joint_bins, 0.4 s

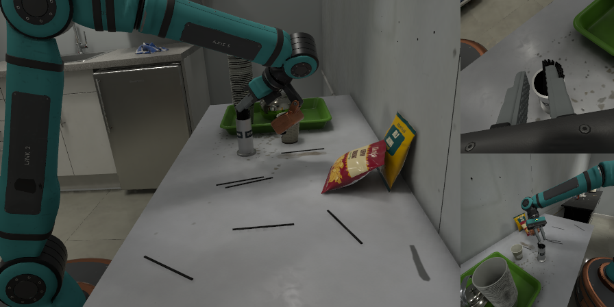R joints -41 13 100 41 101 49, 415 504 150, -78 17 -60, 21 98 0, 20. Camera 857 -414 431, -44 81 -38, 89 44 -11

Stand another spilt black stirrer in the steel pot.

132 117 130 100 122 107 66
